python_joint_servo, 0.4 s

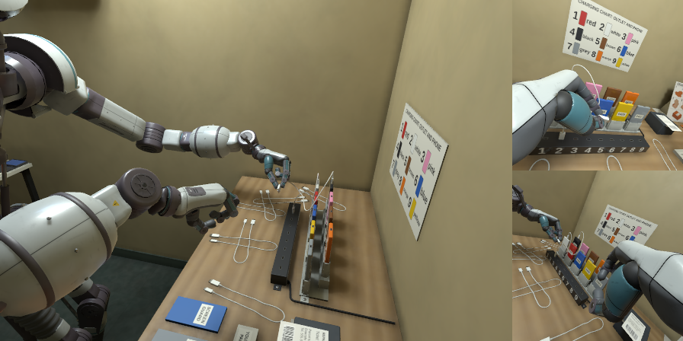R joints 49 67 -53 133 26 -46 59, 590 -170 265, 31 25 -92, 88 29 38, 9, tips 24 37 133, 26 80 135, 9 54 92. L joints 48 37 -33 80 100 -42 -1, 801 155 196, -3 -82 -58, -96 18 -20, 0, tips 21 -47 153, 26 -69 155, 9 -56 78. Torso joints 542. Base. Camera 611 -797 718, 9 89 -44, 100 -10 2
right.servo_j([0.863, 1.168, -0.924, 2.320, 0.452, -0.795, 1.023])
right.gripper.move(0.009)
right.move_thumb(0.024, 0.037, 0.133)
right.move_index(0.026, 0.080, 0.135)
right.move_middle(0.009, 0.054, 0.092)
left.servo_j([0.830, 0.650, -0.575, 1.396, 1.742, -0.739, -0.010])
left.gripper.move(0.000)
left.move_thumb(0.021, -0.047, 0.153)
left.move_index(0.026, -0.069, 0.155)
left.move_middle(0.009, -0.056, 0.078)
torso.move(0.542)
base.move(0.000, 0.000, 0.000)

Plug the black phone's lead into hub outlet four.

right.servo_j([0.925, 1.235, -1.052, 2.218, 0.748, -0.641, 0.655])
right.gripper.move(0.010)
right.move_index(0.026, 0.079, 0.135)
right.move_middle(0.009, 0.054, 0.093)
left.servo_j([0.980, 0.722, -0.812, 1.546, 1.175, -0.769, 0.342])
left.move_thumb(0.024, -0.061, 0.148)
left.move_index(0.027, -0.054, 0.150)
base.move(0.000, 0.000, -0.001)
